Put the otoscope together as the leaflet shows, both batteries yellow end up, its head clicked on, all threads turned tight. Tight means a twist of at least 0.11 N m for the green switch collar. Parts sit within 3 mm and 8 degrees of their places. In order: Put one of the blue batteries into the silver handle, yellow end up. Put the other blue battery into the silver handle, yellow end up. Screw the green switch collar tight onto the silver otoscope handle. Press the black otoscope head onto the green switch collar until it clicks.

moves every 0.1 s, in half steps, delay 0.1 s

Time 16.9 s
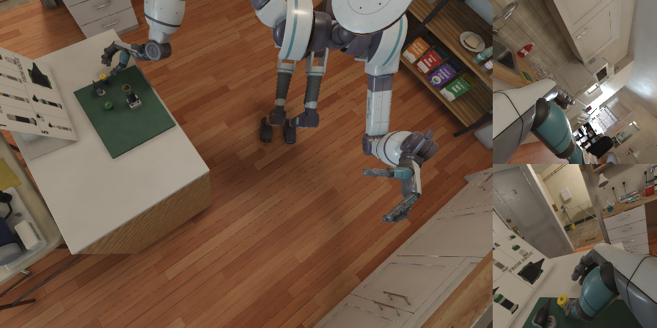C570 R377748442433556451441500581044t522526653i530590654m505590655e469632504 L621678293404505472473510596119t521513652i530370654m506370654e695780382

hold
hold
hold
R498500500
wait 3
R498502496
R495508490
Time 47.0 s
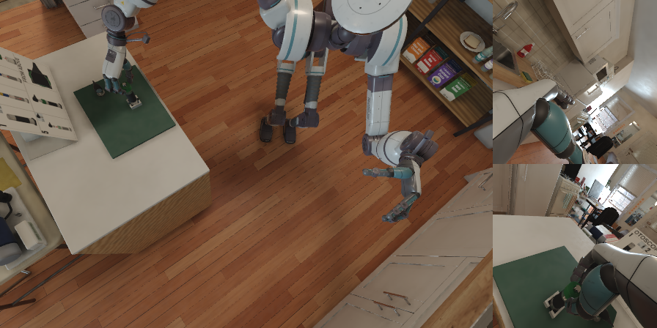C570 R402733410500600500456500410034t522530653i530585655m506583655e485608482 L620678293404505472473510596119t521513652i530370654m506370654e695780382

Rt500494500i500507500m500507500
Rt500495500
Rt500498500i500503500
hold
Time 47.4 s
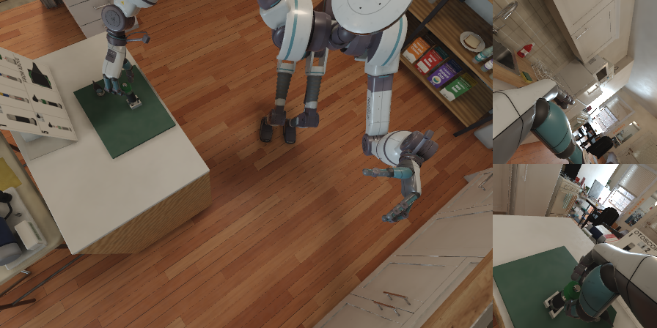C570 R402733410500600500456500410045t521525653i530591655m506590655e485608482 L620678293404505472473510596119t521513652i530370654m506370654e695780382

hold
R500500500500496500500
R500500500500476500500
R498502500500450500500
R498502500500422500500
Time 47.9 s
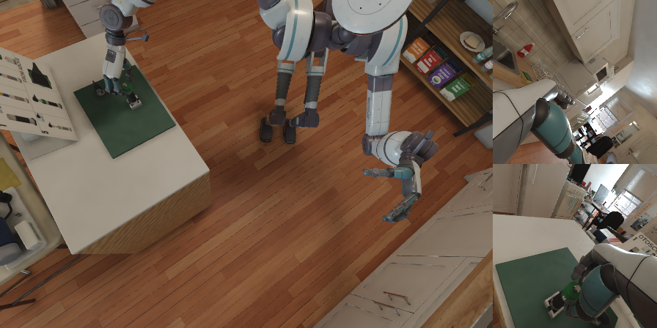C570 R403733410500600500467500406045t521525653i530591655m506590655e484609483 L621678293404505472473510596119t521513652i530370654m506370654e695780382

R498502500500400500500
R498502500500390498500
R498502500502390498500
R498502498502390498500
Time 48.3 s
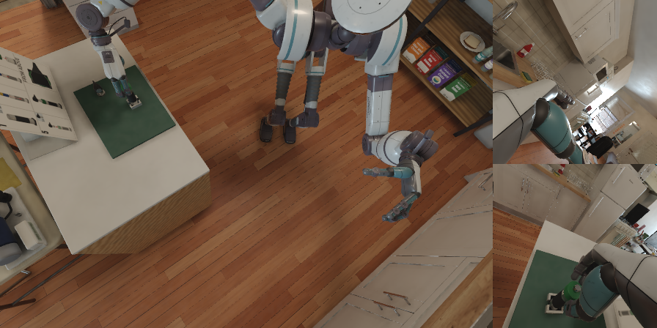C570 R402733410499600499536500407045t521525653i530591655m506590655e472622488 L620678293404505472473510596119t521513652i530370654m506370654e695780382

R498500498502388498500
R498502498502388498500
R498502498504388500500
R500502498504390500500
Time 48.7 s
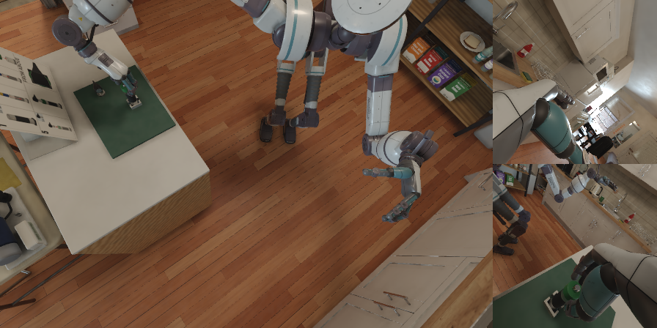C570 R402733410500600499592500461045t521525653i530591655m506590655e459638480 L620678293404505472473510596119t521513652i530370654m506370654e695780382

R500500498504390500500
R500500498504388500500e483530453
R500500498504388500500
R500500498504390500500
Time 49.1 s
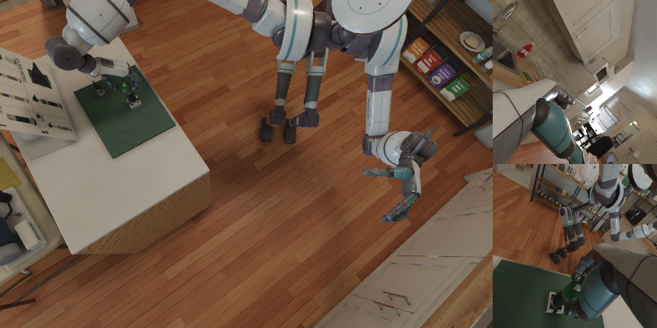C570 R402733410500600499592500539045t521525653i530591655m506590655e454647469 L620678293404505472473510596119t521513652i530370654m506370654e695779382

R502500496504390502500e519464477
R502498496502388502500
R504496496502388502500
R504498498502388502500
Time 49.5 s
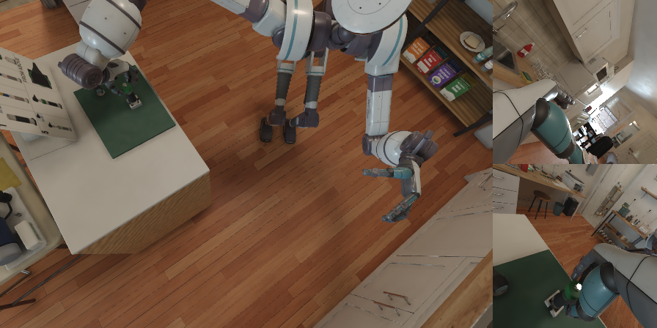C570 R402733409501600500536500593045t521525653i530591655m506590655e456642466 L620678293404505472473510596119t521513652i530370654m506370654e695779382

R502498500500388502500
R502498500500388502500
R502498500500388502500
R504498500500388502500
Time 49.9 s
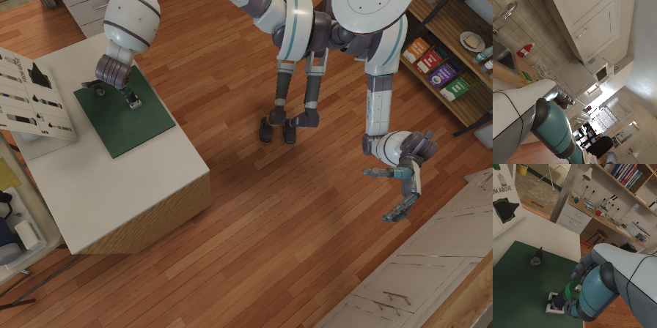C570 R402733409501600500458500591045t521525653i530591655m506590655e462633474 L620678293404505472473510596119t521513652i530370654m506370654e695780382

R504498502498388502500
R504498502498388502500
R502500502498392502500
R502500502498410502500
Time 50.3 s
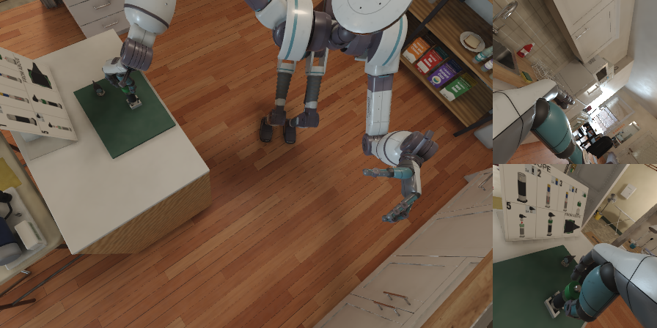C570 R402733409500600501406500533045t521525653i530591655m506590655e469627492 L621678293404505472473510596119t521513652i530370654m506370654e695780382

R502500502498432500500
R502500500498460500500
hold
hold
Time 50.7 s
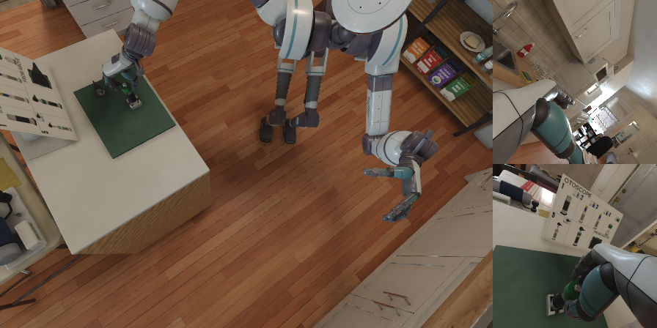C570 R403733409500600501400500492045t521525653i530591655m506590655e473627506 L620678293404505472473510596119t521513652i530370654m506370654e695780382

hold
Rt500503500i499498500m500498500
Rt500506500i499494500m500494500
Rt500506500
Rt500505500i500494500m500494500
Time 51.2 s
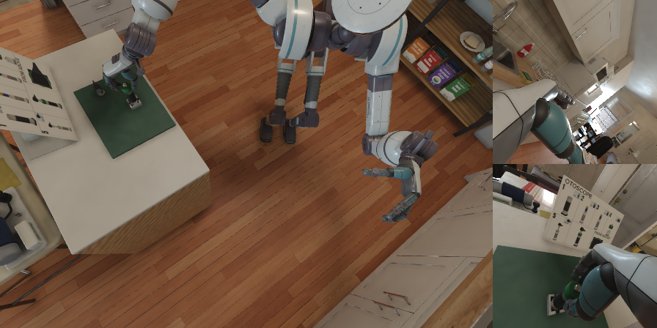C570 R403733409500600500400500492041t522528653i530589655m506588655e473627507 L620678293404505472473510596119t521513652i530370654m506370654e695779382

Rt500504500i500495500m500496500
Rt500505499i500496499m500498499
Rt501517496i500489497m500495498
R500500500t502526492i500483495m500492497
R500498500500504500500t502522494i500485496m500493498
R500498500500524500500i500485496m501492498e493500482
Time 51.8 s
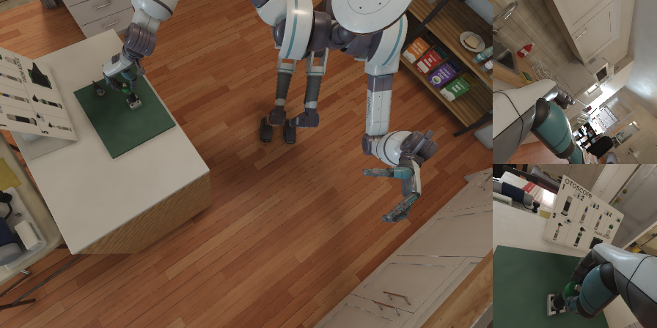C570 R403733409500600500400500492030t522533653i530584655m505583654e473627507 L620678293404505472473510596119t521513652i530370654m506370654e695779382

R498498498500550500500t502519495m501493498
R498500498500578500500t502517496i499487497
R500500498500598500500t502516496i499488497m500494498
R500500498500610500500t502514496i499490497m500495498e464512400
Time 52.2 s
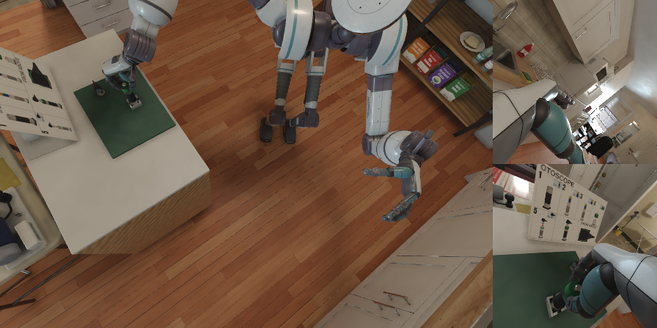C570 R402733409500600499403500524030t521533653i530584655m506582655e471627498 L620678293404505472473510596119t521513652i530370654m506370654e695779382

R500500498502612500500t502513497i499491498
R498500498502612498500t502512497m500496498
R500500498502612498500i500492498m500496499
R500500498502612498500
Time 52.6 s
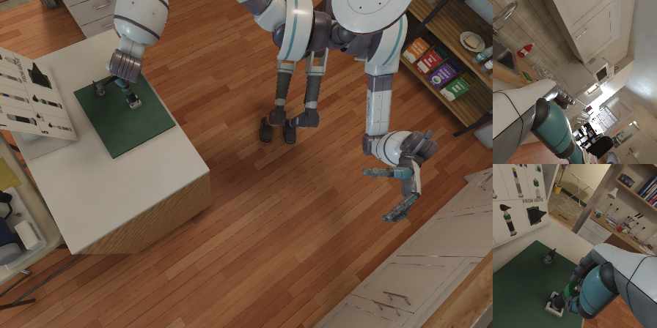C570 R402733409499600499449501586030t521532653i530584655m506582654e464630479 L620678293404505472473510596119t521513652i530370654m506370654e695779382

R500500500500610498500
R498500500500610496500
R498500502500612496500
R498500500500612498500
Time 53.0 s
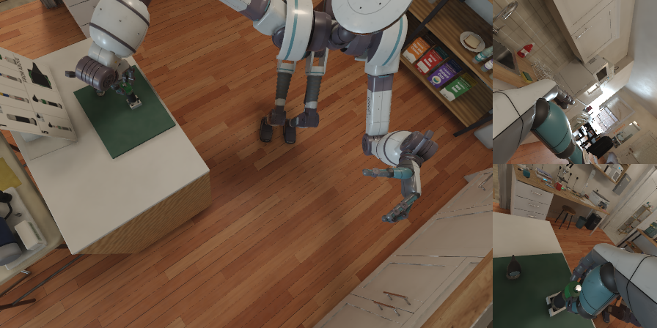C570 R402733409499600500527501596030t521532653i530584655m505582654e458639467 L620678293404505472473510596119t521513652i530370654m506370654e695779382

R500500500498612498500
R500500502498612498500
R500500502498612498500
R500500502498612498500
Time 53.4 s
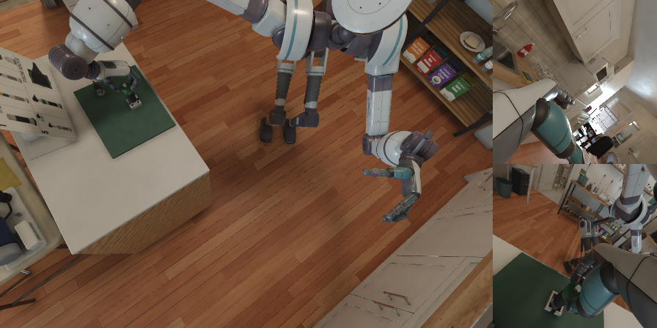C570 R402733410499600501588500548030t521532653i530584655m505582654e455645466 L620678293404505472473510596119t521513652i530370654m506370654e695779382

R500500500498612500500
R500498500498612500500t502514497i499490498
R500498500496612500500
R500498502496612500500
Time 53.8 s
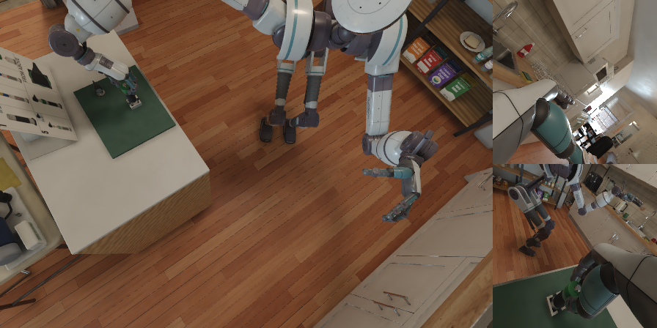C570 R402733410500600502595501470030t522532653i530584655m505582654e457641475 L620678293404505472473510596119t521513652i530370654m506370654e695779382

R500498502496612500500
R500500502496612500500
R500498502496612502500t501512498i499491498
R500498502498612502500
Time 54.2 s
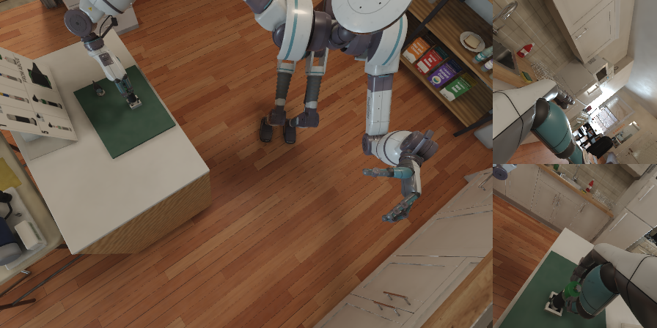C570 R402733410501600501545501411030t522532653i530584655m505582655e467627485 L620678293404505472473510596119t521513652i530370654m506370654e695779382

R500498502498608502500
R500498502498592502500t502511497i500492498m501497499
R502500502498570504500t502510498i500493498
R500500502498540504500t502509498i500494498m501498499
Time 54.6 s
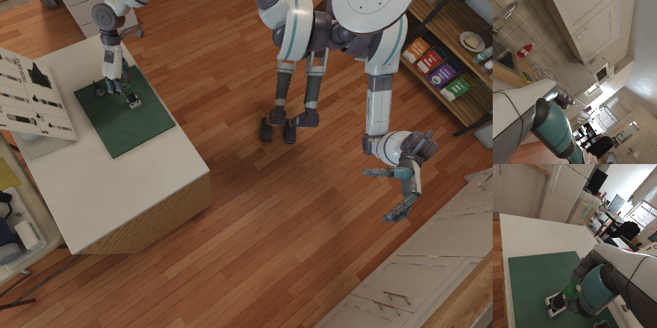C570 R402733410501600501472501404030t521532653i529584655m505582655e481611483 L621678293404505472473510596119t521513652i530370654m506370654e695779382

hold
Rt501511498i500493499m500497499
R500498500500500500500t501513497i500491498m500496499
Rt501514497
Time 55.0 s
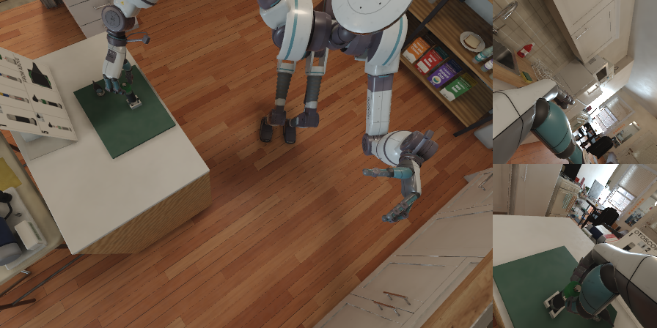C570 R402733410500600500456500410031t522532653i530584655m506582655e485608482 L620678293404505472473510596119t521513652i530370654m506370654e695779382

Rt501513497
Rt501512497
Ri499492498
Rt501506499i499496499m500498499
Rt500500501i501500500m500499500
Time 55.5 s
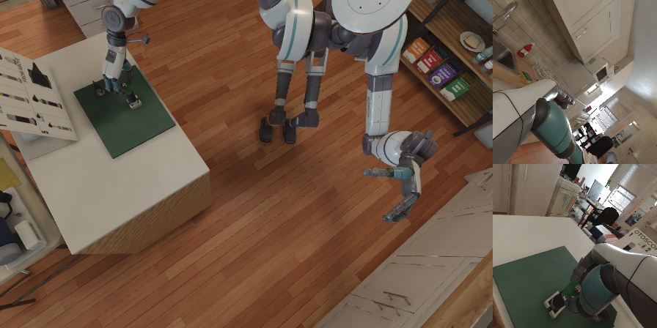C570 R402733410500600500456500410030t522532653i530584655m506582655e485607482 L620678293404505472473510596119t521513652i530370654m506370654e695779382

Rt500499500i500501500m500501500
Ri500501500
Rt500500499i500501500m500502500
Rt500499500i500501500m500502500
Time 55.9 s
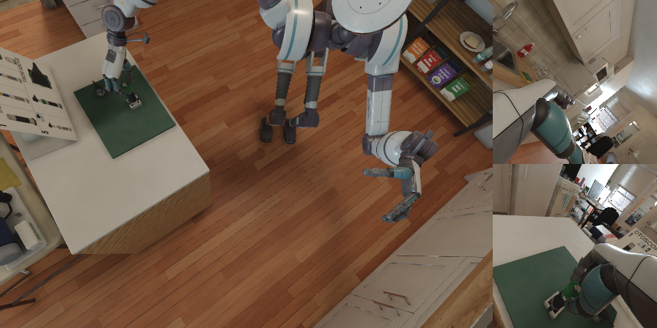C570 R402733410500600500456500410034t522530654i530585655m506583655e485607482 L621678293404505472473510596119t521513652i530370654m506370654e695779382

Rt500495500i500505500m500505500
Rt500493500i500506500m500507500
Rt500496500i500504500
hold
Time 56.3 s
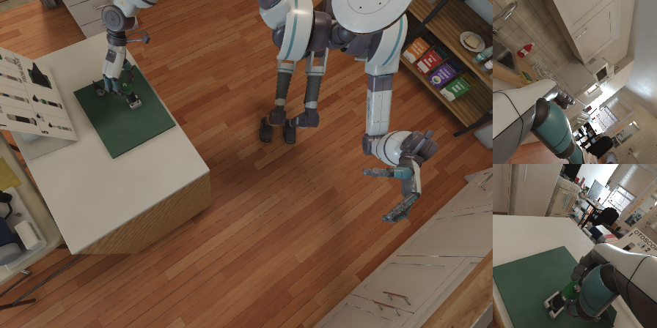C570 R402733410500600500456500410045t522525653i530591655m506589655e485607482 L620678293404505472473510596119t521513652i530370654m506370654e695779382

hold
hold
R500500500500488500500
R500500500500464500500e474528529
R498502500500434500500
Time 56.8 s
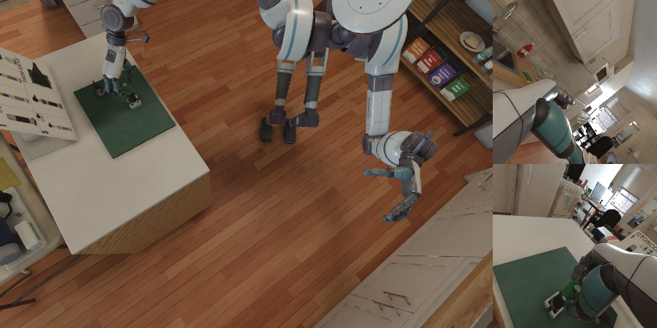C570 R403733410500600500461500408046t522525653i530591655m506591655e484608482 L621678293404505472473510596119t521513652i530370654m506370654e695779382

R496502500500410500500
R496502500500394500500
R498502500502390498500
R498502500502388498500
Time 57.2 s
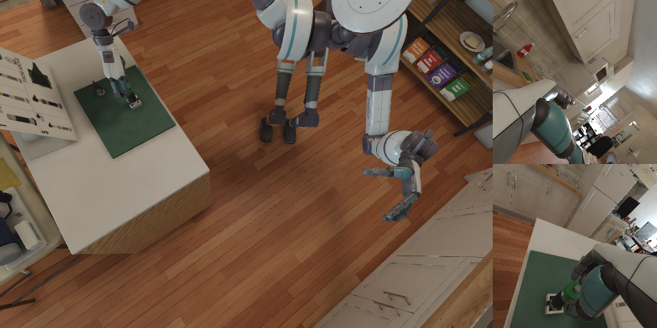C570 R402733410499600499526500404046t522525653i530591655m506591655e473620489 L620678293404505472473510596119t521513652i530370654m506370654e695779382

R498500500502388498500
R500502500502390498500
R500502498504390500500
R500502498504388500500
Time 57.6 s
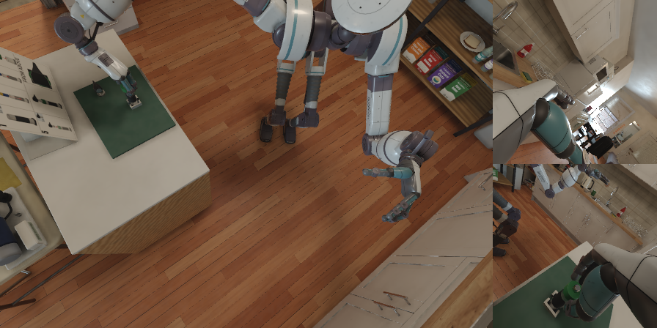C570 R402733410500600499588500452046t522525653i530591655m506591655e460637482 L620678293404505472473510596119t521513652i530370654m506370654e695779382

R500500498504388500500
R500502498504390500500
R500500498504390500500
R500500498504388500500
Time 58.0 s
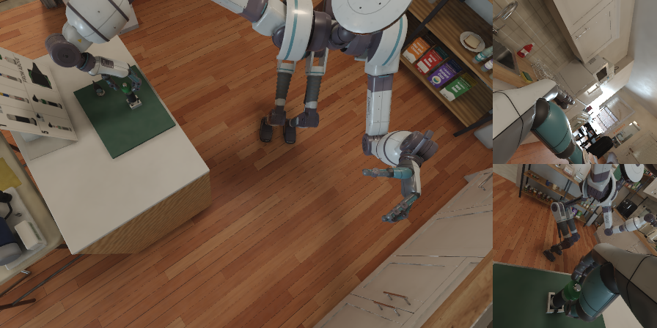C570 R402733410500600499596501529046t522525653i530591655m506591655e454646470 L620678293404505472473510596119t521513652i530370654m506370654e695779382

R502500498504388502500
R502500496504388502500e519464485
R502498498502390502500
R502496498502390502500
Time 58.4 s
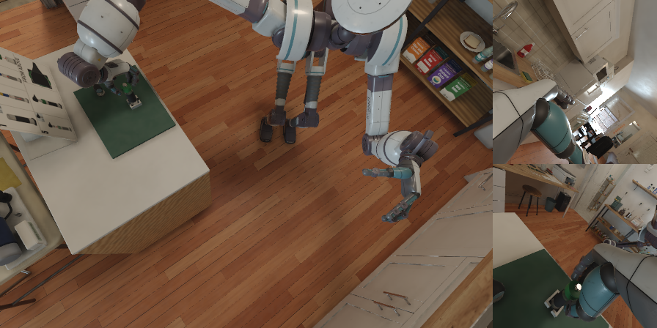C570 R401733409501600500545500589046t522525653i530591655m506591655e456643466 L620678293404505472473510596119t521513652i530370654m506370654e695779382

R502498500502388502500
R502498500502388502500
R502498500500388502500
R504498500498388502500
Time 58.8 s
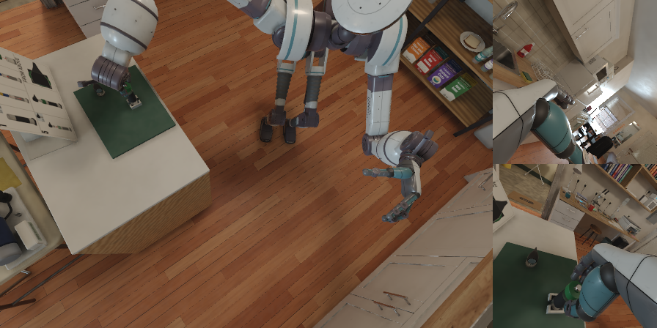C570 R402733409501600501468500595046t522525653i530591655m506591655e461634472 L620678293404505472473510596119t521513652i530370654m506370654e695779382

R504498500498388502500
R504498500498388502500
R502500502498388502500
R502500502498400502500
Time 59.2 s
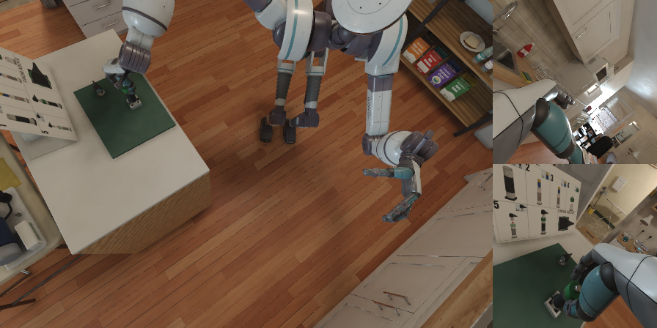C570 R402733409501600501409500542046t522525653i530591655m506591655e468627489 L621678293404505472473510596119t521513652i530370654m506370654e695780382

R502500502498420502500
R502500500498446502500
R502500500498474500500
hold
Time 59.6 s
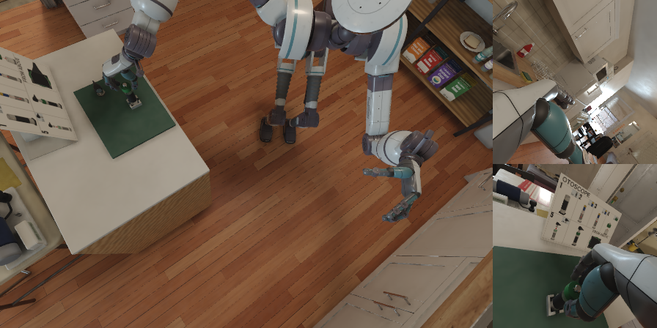C570 R403733409500600501400500492046t522525653i530591655m506591655e473627505 L620678293404505472473510596119t521513652i530370654m506370654e695780382

hold
hold
Rt500506500i500495500m500495500
Rt500507500i500493500m500494500
Rm500494500
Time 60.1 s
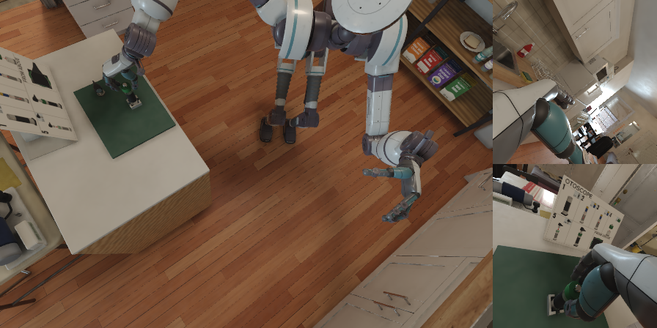C570 R403733409500600500400500492044t522526653i530590655m506590655e473627506 L620678293404505472473510596119t521513652i530370654m506370654e695779382

Rt499505500i500494500m500494500
Rt500505499i499496499m500498499
Rt501513497i499491497m500497498
Rt501516496i499489497m500496498
Rt501514496i500490497
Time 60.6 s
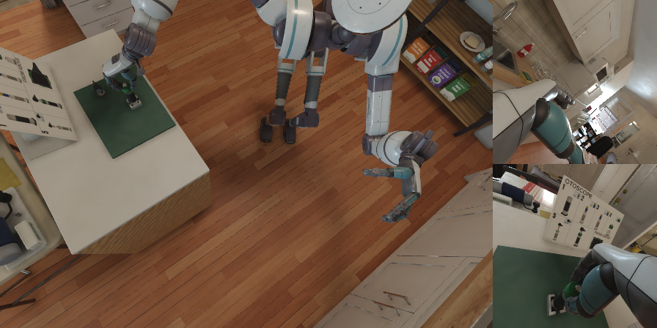C570 R403733409500600500400500492031t522532653i530584655m506584654e473627506 L620678293404505472473510596119t521513652i530370654m506370654e695779382

R500498502500512500500t501514497i500489498m500495499
R500498500500534500500e492498473
R500500498500560500500m500496499
R498500496500584500500
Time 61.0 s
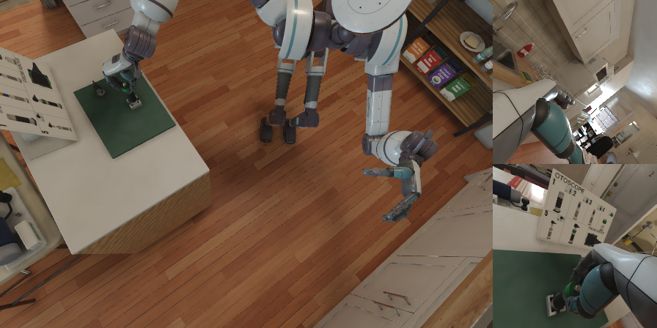C570 R403733409500600500400500508030t521533653i530583655m505583654e473627504 L620678293404505472473510596119t521513652i530370654m506370654e695780382

R498500498500600500500t502514497
R500500498502604500500i499491498e464516404
R500500498502604498500t502513497
R500500498502604498500t502511498i500492498m501497499
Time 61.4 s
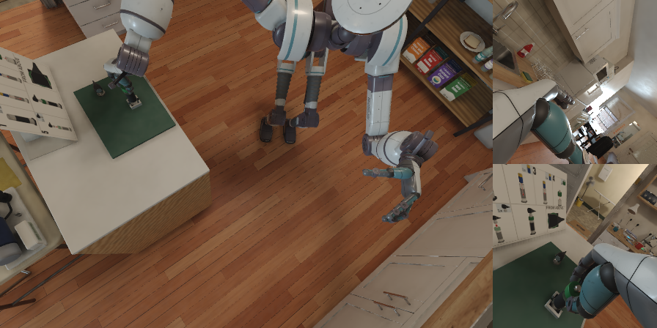C570 R402733409499600499429500570030t521533653i530583655m505583654e467628487 L620678293404505472473510596119t521513652i530370654m506370654e695779382

R500500500502606498500t502510498
R500500500502606498500i500493498m500498499
R500500500500604498500t502509498
R500500500500604498500
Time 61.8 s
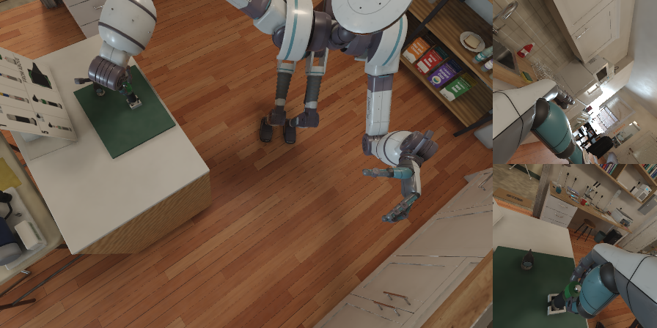C570 R402733409499600500497500600031t521532653i530583655m506583654e461635471 L620678293404505472473510596119t521513652i530370654m506370654e695779382

R500500500500604496500t502510497
R498500500500604496500t502512497i499492498
R498500500498604498500t502513497i499491498m500497499
R500500502498604498500t502515496i499489497
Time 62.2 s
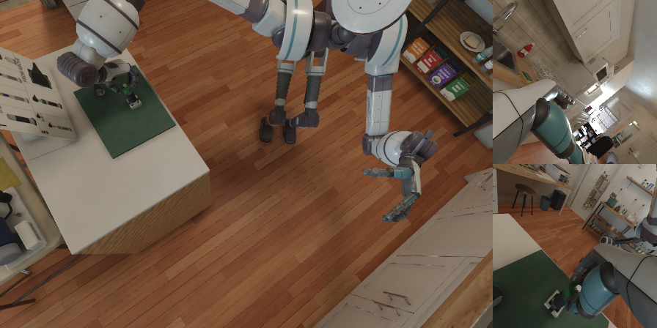C570 R402733409499600501566500575031t522532653i530583655m505583654e456643465 L620678293404505472473510596119t521513652i530370654m506370654e695779382

R500500502498604498500t502516496m501496499
R500500500498606498500
R500498500498606500500i500488497
R500498500498606500500m500496499
